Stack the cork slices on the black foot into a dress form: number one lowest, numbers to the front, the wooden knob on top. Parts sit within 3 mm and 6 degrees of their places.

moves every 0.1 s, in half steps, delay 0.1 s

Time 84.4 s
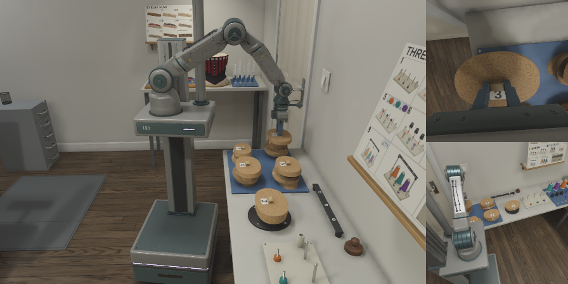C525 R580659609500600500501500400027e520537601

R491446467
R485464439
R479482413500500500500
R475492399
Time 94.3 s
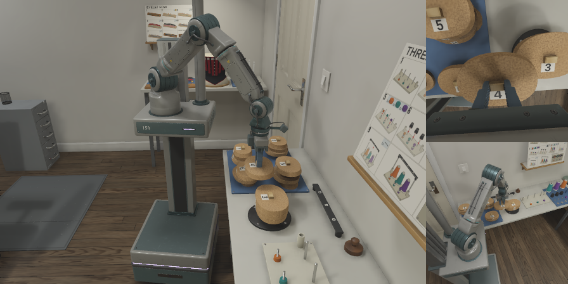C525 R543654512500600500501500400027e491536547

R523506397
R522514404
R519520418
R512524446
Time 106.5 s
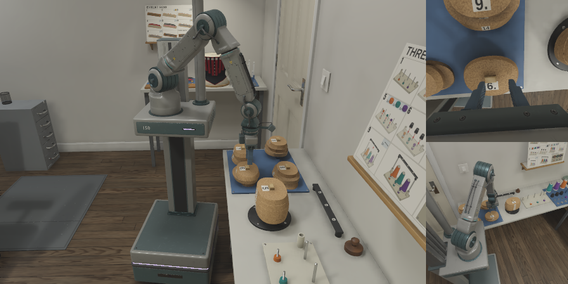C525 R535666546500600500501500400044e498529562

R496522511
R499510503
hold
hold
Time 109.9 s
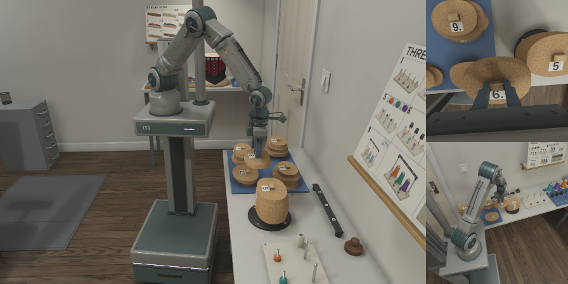C525 R542645516500600500501500400027e488528553

R523498392
R524504394
R523512401
R520518414
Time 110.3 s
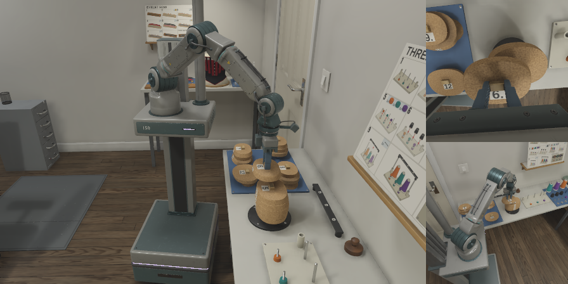C525 R547646494500600501501501400027e490542542

R513522441
R506522471
R503514492
hold
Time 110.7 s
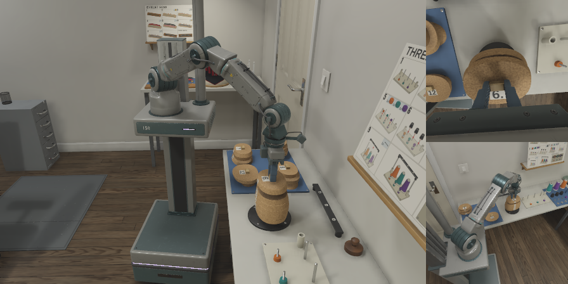C525 R549650486500600500501500400027e492551538

R500500500
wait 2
R500504500
R500508500
R500510500
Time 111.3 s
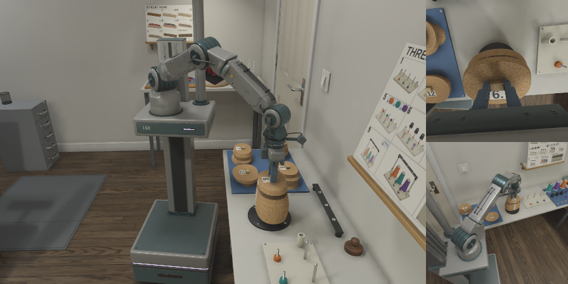C525 R549651486500600500501500400027e492551538

R500510500
R498510501
R498512501
R498510501
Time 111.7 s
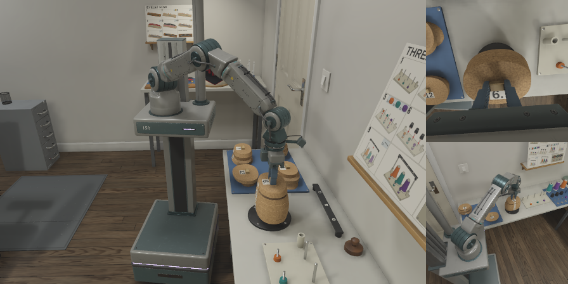C525 R549653486500600500501500400027e493552538

R500506500
R500504500
R500502500
hold
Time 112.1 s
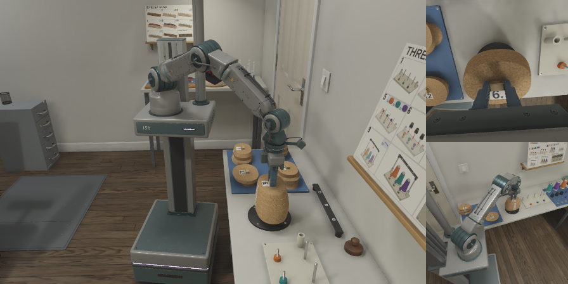C525 R549654486500600500501500400027e493553537

hold
R500502500499500498517
hold
hold
hold
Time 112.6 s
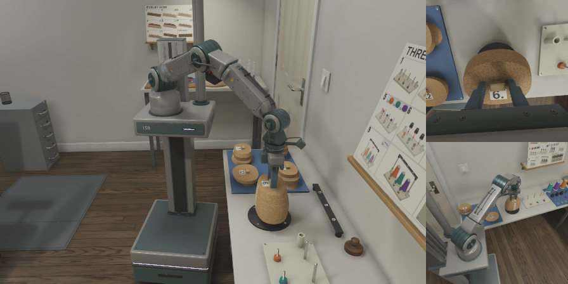C525 R549654486500600500501500400044e493553537

R500494500
R500482500
R498466505
R497454512
R495458533
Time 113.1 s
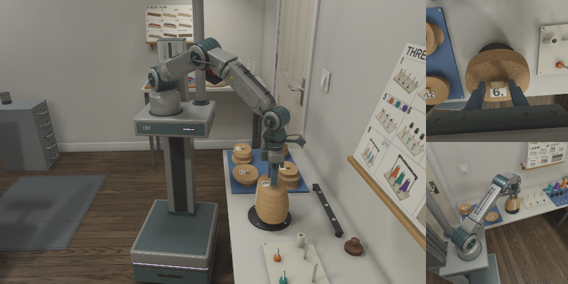C525 R549650486500600500501500400044e491548539

R493478561
R490494584
R486502599
R485506606
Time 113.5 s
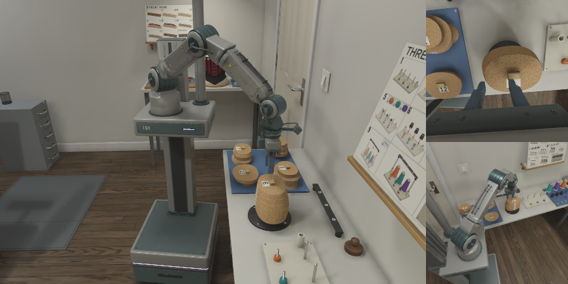C525 R547646500501600499501499400044e490536547

R486510608
R487512605
R485514606
R485516606
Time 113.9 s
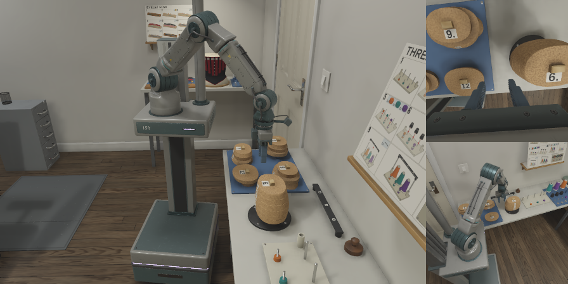C525 R544648523501600499501499400044e491527557

R485518606
R486518603
R487520605
R485522606
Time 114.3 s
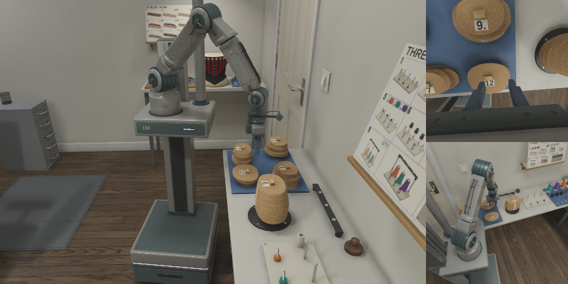C525 R541652546501600499501499400044e494522567

R484522604501500502500
R486522603
R486524603
R486528603
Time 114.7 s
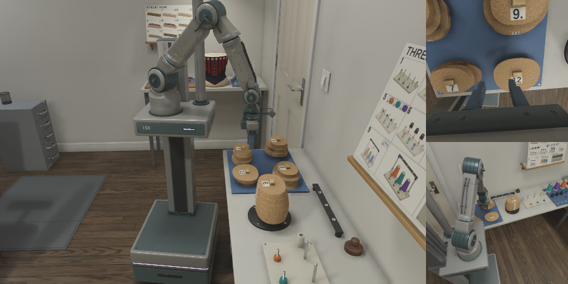C525 R538657569500600500501500400044e500520579

R486530603
R485532597
R488534587
R491534566
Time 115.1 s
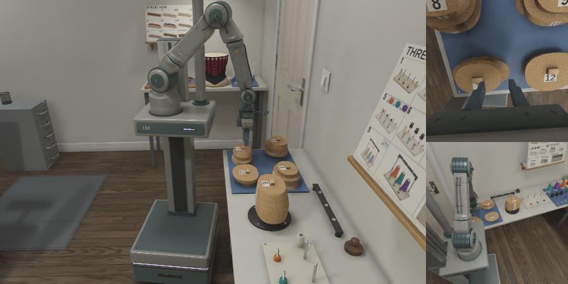C525 R535664590500600500501500400044e508523593

R494528540
R497518517
R498508505
hold
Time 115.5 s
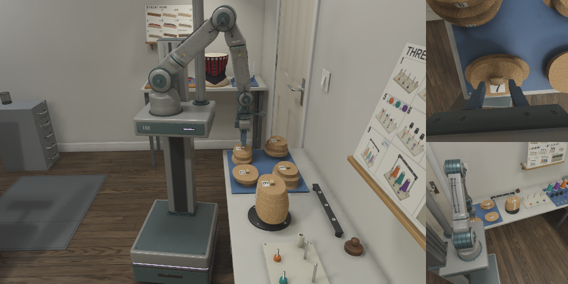C525 R534669598500600500501500400044e511526598

hold
hold
R500504500
R500510500
R500518500
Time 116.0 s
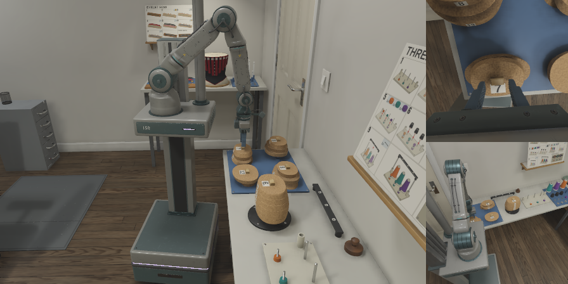C525 R534670598500600500501500400044e512527597

R500524500
R500522500
R500514500
hold
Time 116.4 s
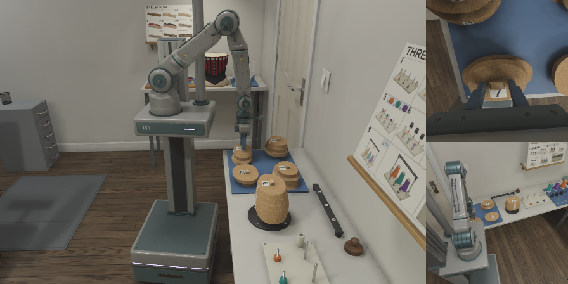C525 R534674598500600500501500400044e515530598

hold
R500500500500500500495
hold
hold
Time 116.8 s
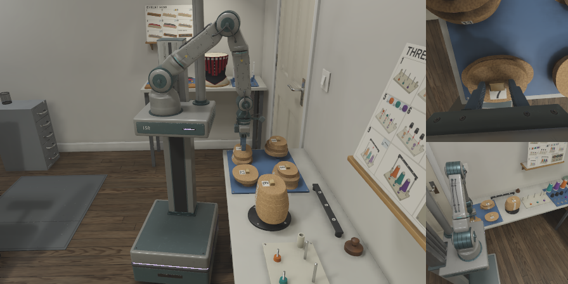C525 R534675598500600500501500400039e515530598

hold
R500500500500500500480
hold
hold
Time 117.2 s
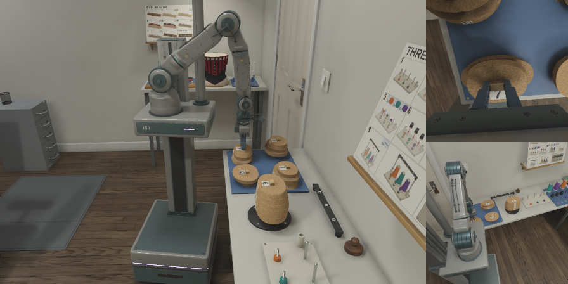C525 R534675598500600500501500400027e515530598

hold
R500498500
R500486500
R499470498
R498444496
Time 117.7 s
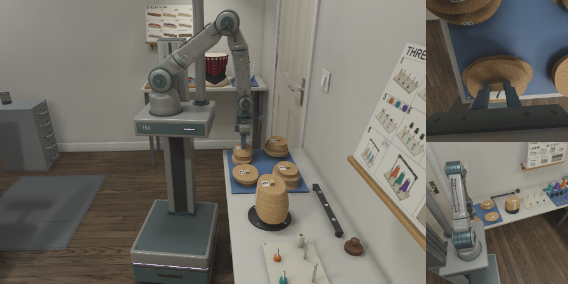C525 R534672598500600500501500400027e513528597

R502422490
R505416467
R507424444
R510436422
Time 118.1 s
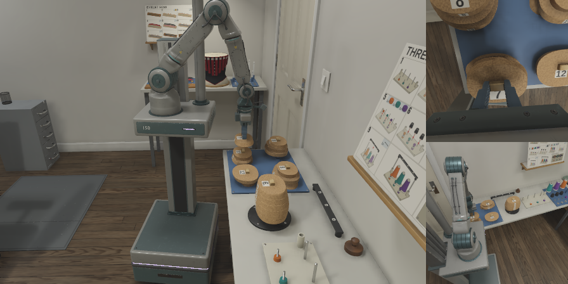C525 R535655591500600500501500400027e500516592

R513448408e454478453
R513458399e465490452
R514466397e473496451
R515474394e478504448
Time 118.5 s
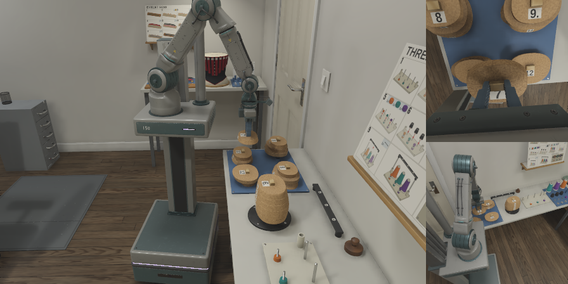C525 R538645570500600500501500400027e492513581

R514480392e485510449
R514484392
R514486392
R514490392
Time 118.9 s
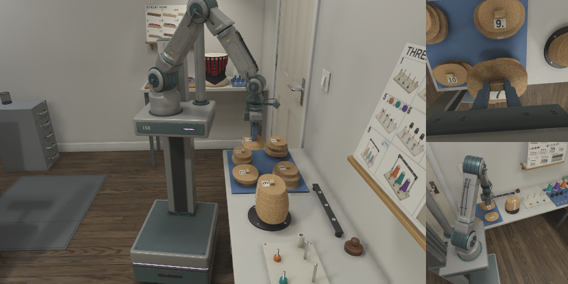C525 R541641547499600500501500400027e489516570

R515492389
R515494389
R514496392
R514498392
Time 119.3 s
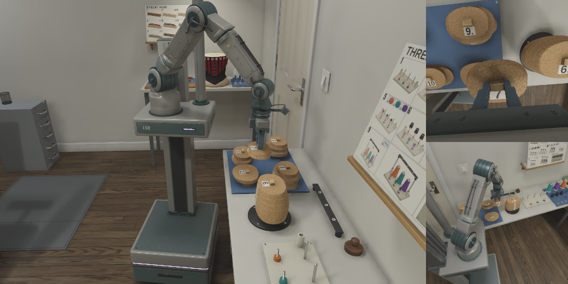C525 R544640523499600500501500400027e489524558

R513500390
R513504390
R514508392499500498500
R513512399
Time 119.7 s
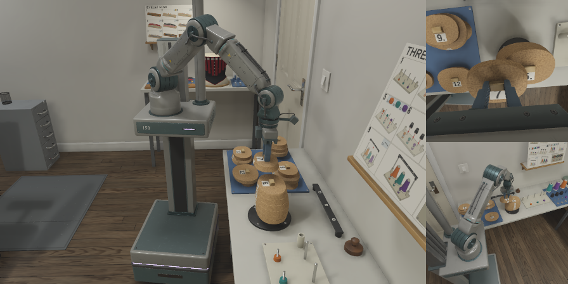C525 R547641500500600500501500400027e490536547

R511518414
R508520441
R505520467
R500510487
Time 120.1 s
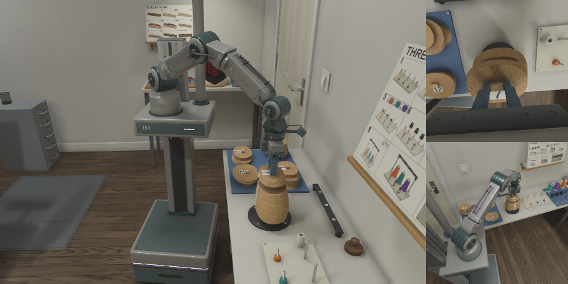C525 R549645486500600500501500400027e492547540

hold
hold
hold
R501500502
R501504502
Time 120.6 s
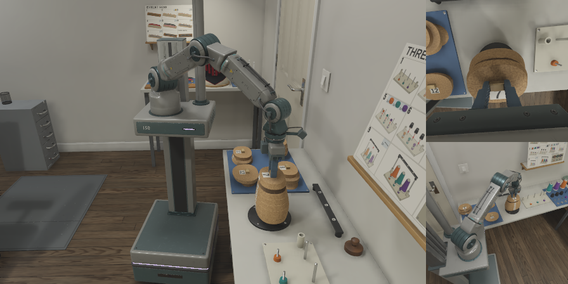C525 R549645485500600500501500400027e492548539

R500510500
R500512500
R500510500
R500510500
